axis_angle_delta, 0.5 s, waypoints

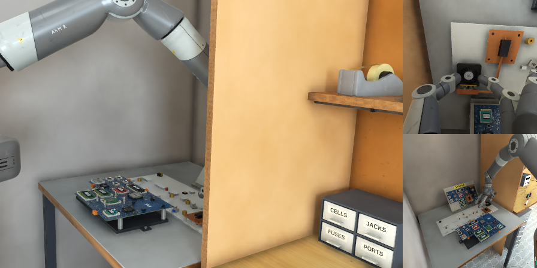R 525 -452 44, 0 0 -100, 50 87 0, 38, tips 0 -32 176, 30 125 157, 0 29 178, -30 125 157. Base. Camera -464 -777 437, 90 40 -18, 41 -91 4

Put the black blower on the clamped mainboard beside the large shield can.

position: 0.0 0.0 -0.1; gripper: 1.8; thumb: 0.0 0.6 -0.1; index: 0.0 -0.5 0.4; middle: 0.0 -0.9 -0.2; ring: 0.0 -0.6 0.5
base: 0.0 0.0 0.0
